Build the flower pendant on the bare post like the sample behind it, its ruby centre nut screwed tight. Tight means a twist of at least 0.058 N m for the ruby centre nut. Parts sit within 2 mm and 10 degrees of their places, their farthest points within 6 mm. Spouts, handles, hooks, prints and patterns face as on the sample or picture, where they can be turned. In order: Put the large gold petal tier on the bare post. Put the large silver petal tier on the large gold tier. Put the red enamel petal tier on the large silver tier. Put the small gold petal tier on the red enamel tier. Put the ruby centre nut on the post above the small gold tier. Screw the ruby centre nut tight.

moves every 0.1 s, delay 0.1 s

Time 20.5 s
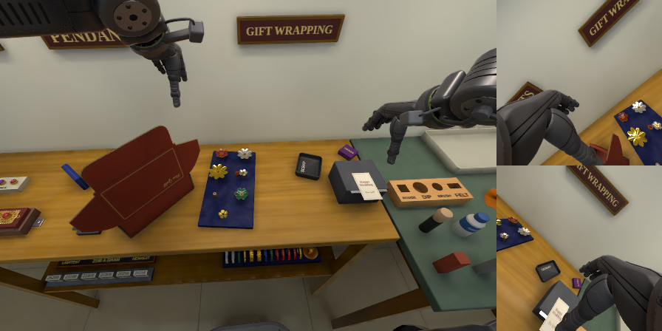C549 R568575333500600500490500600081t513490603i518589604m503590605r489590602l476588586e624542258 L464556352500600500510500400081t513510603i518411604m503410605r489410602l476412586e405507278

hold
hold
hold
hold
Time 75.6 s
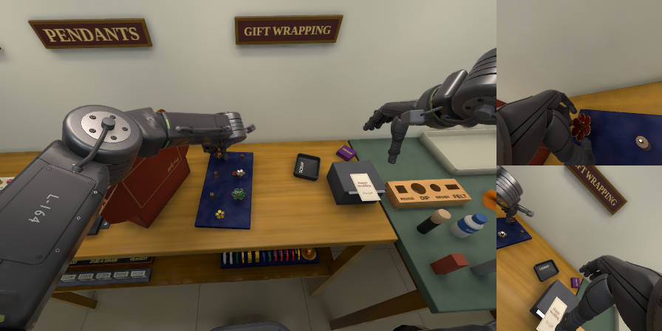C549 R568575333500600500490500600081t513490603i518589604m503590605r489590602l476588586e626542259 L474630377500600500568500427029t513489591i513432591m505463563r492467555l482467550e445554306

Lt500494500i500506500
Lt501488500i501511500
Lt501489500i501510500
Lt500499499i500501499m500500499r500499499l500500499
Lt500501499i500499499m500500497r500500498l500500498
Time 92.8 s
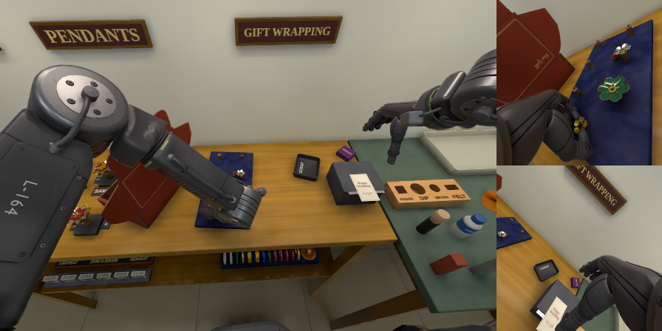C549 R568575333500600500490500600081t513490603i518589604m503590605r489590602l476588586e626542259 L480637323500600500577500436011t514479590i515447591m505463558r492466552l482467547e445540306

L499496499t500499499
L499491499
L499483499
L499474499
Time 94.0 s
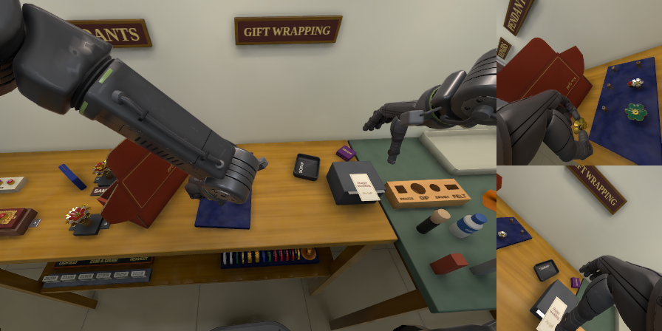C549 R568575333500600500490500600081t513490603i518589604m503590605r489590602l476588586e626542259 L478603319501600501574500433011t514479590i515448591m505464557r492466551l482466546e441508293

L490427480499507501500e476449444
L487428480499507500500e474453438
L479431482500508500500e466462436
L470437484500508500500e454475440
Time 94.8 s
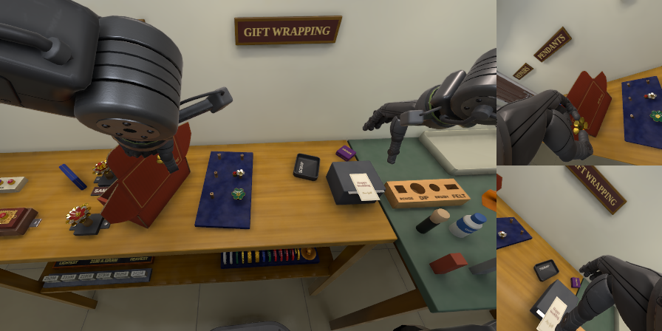C549 R568575333500600500490500600081t513490603i518589604m503590605r489590602l476588586e626542259 L463562309501600501562500422011t514479590i515448591m505464557r492466551l482466546e417485258

L426501505500508501500
L426511506500509501500
L429522506500509501500e433572474
L432531505500508501500e439583476
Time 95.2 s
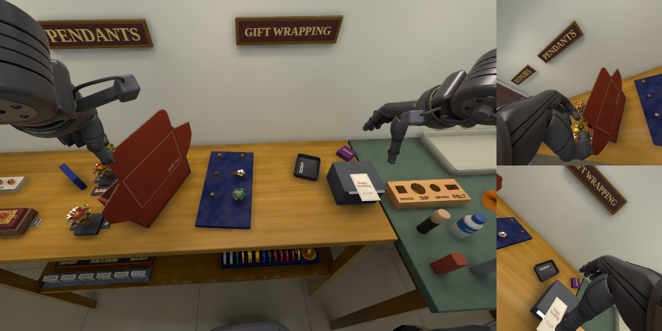C549 R569575333500600500490500600081t513490603i518589604m503590605r489590602l476588586e626542259 L441560310501600500555500416011t514479590i515448591m505464557r492466551l482466546e393499247

L437541506500508501500e449589478
L442549506501507501500e461589477
L448555505501507501500e472587475
L452559504500507501500e481580474
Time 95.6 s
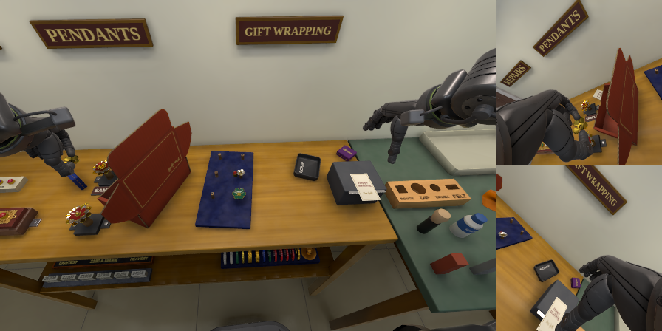C549 R569575333500600500490500600081t513490603i518589604m503590605r489590602l476588586e627542259 L421571313501600500546499411011t514479590i515448591m505464557r492466551l482466546e375525239

L453561503500506501500
L453562503500506501500
L454562503501505501500t500498500i501503499
L456562503501505501500e500522479
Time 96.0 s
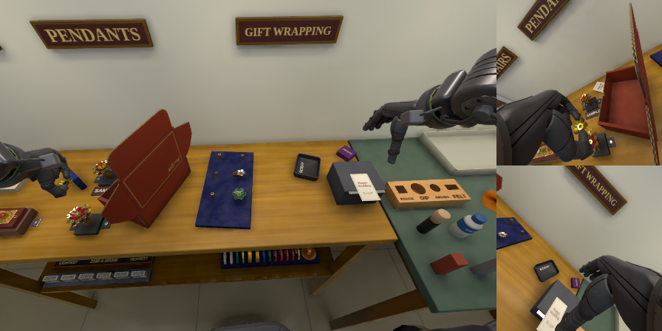C549 R569575333500600500490500600081t513490603i518589604m503590605r489590602l476588586e627542259 L406590314502600500539499408011t514479590i515448591m505464557r492466551l482466546e371549230

L462559503500504501500e500509487
L468555502500503501500e499500495
L478546501500502501500e499498501
L486537500e500498505
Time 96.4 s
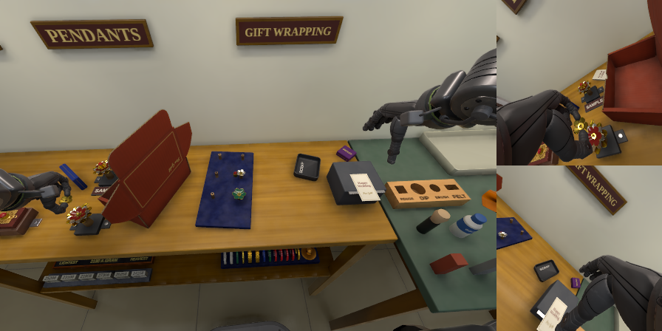C549 R569575333500600500490500600081t513490603i518589604m503590605r489590602l476588586e627542259 L393608316501600500534499406010t514478591i515448591m505464557r492466551l482466546e371555225

L494526499e499498506
L498518499e499498506
L500510499e500498504
L500505499
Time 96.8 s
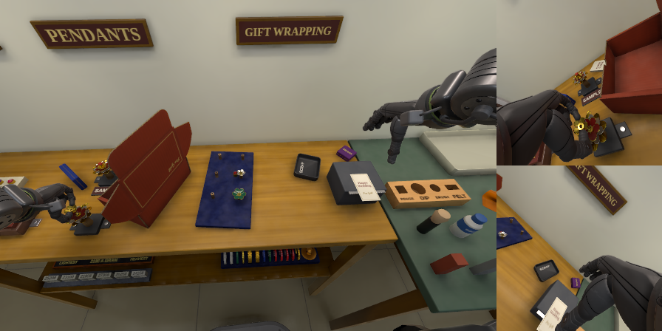C549 R569575333500600500490500600081t513490603i518589604m503590605r489590602l476588586e627542259 L390619316501600500533500406010t514478591i515448591m505464557r492466551l482466546e371554226

hold
hold
hold
hold
hold
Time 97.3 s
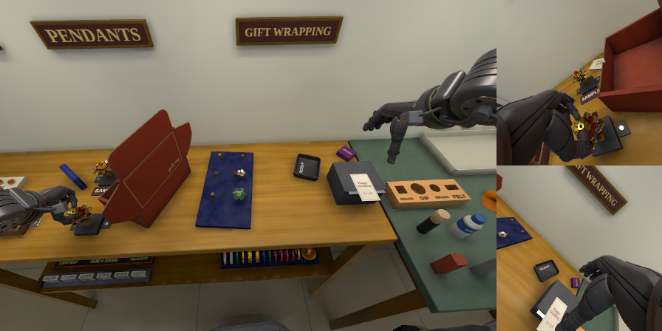C549 R569575333500600500490500600081t513490603i518589604m503590605r489590602l476588586e627542259 L390620316501600500533500406010t514478591i515448591m505464557r492466551l482466546e371554226

hold
L501499499
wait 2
L501500500501497500500
L501502500501492498500
L501504501502488497500
L500506500502487496500
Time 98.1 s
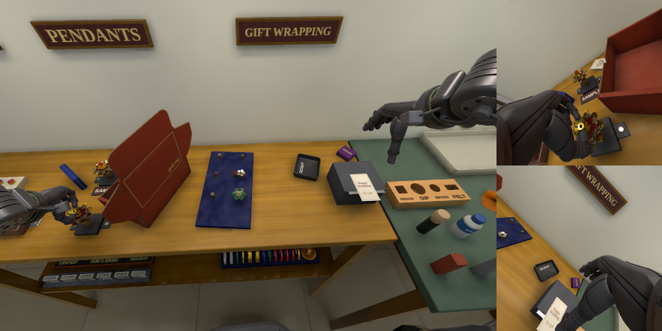C549 R569575333500600500490500600081t513490603i518589604m503590605r489590602l476588586e627542259 L390621316502600501537500407010t514478591i515448591m505464557r492466551l482466546e371554227

L500506500502489497500
L500506499
L500506499
hold
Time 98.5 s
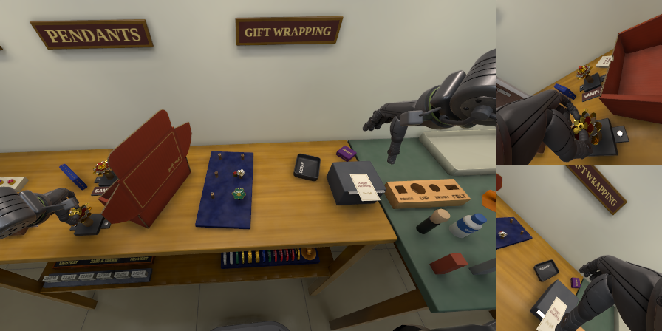C549 R569575333500600500490500600081t513490603i518589604m503590605r489590602l476588586e627542259 L390622317504600503547500412010t514478591i516448591m505464557r492466551l482466546e371553229

hold
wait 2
Lt500499500i500501500
Lt500501500i500499500
Lt500502500
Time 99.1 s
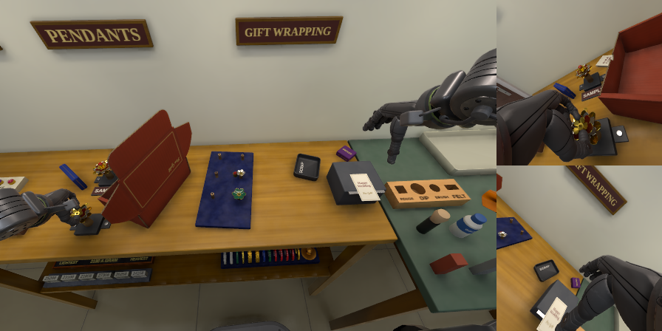C549 R569575333500600500490500600081t513490603i518589604m503590605r489590602l476588586e627542259 L390623317505600503548500412010t514478591i516448591m505464557r492466551l482466546e371553229

Lt500503500i500498500
Lt500503500i500497500
Lt499503500i499496500
Lt499501500i499495500m500500502r500500501l500500501
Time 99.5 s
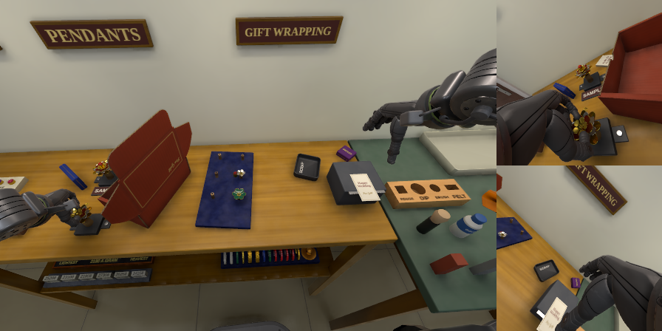C549 R569575333500600500490500600081t513490603i518589604m503590605r489590602l476588586e627542259 L390623317505600503548500412014t514481591i515446591m505464557r492466551l482466546e371553229

Lt500499500m500500503r500500502
Lm500500504
Lr500500502l500500501
Lm500500502r500500502l500500501
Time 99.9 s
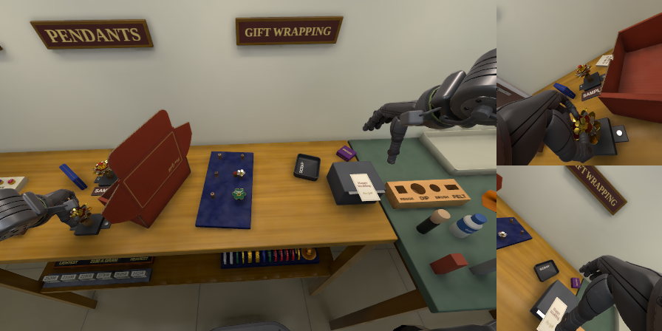C549 R569575333500600500490500600081t513490603i518589604m503590605r489590602l476588586e627542259 L390623317505600503548500412016t514481591i515441591m505464560r492466553l482466547e371553229

Ll500500501
Ll500500501
Lr500500501l500500501
L500497499
L499494498
L500486497
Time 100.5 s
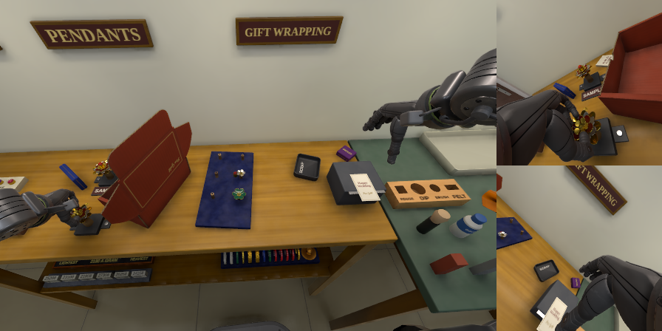C549 R569575333500600500490500600081t513490603i518589604m503590605r489590602l476588586e627542259 L390623317505600503548500412016t514481591i515441591m505464562r492466555l482466549e371553229

L500476498
L505464499500501500500
L511453502499503501500
L520445505499504501500
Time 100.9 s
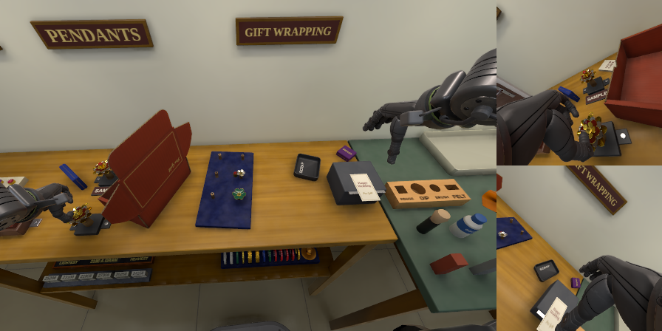C549 R569575333500600500490500600081t513490603i518589604m503590605r489590602l476588586e627542259 L391615316505600503548501412016t514481591i515441591m505464562r492466555l482466549e371553226

L528440507499506502500
L533438509500506502500
L537438509500507502500
L539438510500508502500
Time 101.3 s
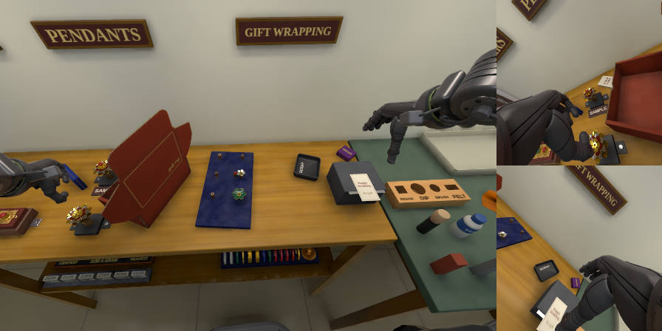C549 R569575333500600500490500600081t513490603i518589604m503590605r489590602l476588586e627542259 L399596319503600502542501409016t514481591i515441591m505464562r492466555l482466549e371551229

L540438510500508502500
L542441512499509502500
L546446513499509502500e511460540
L552452516499510502500e517450542
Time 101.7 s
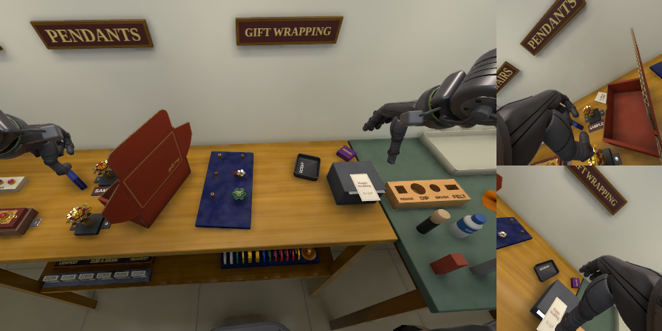C549 R569575333500600500490500600081t513490603i518589604m503590605r489590602l476588586e627542259 L412577323500600502534502406016t514481591i515441591m505464562r492466555l482466549e372544239

L558460519500510502500e525440542
L562469521500510502500e533437542
L564479523500510503500e539443544
L566487524500510503500e543454547
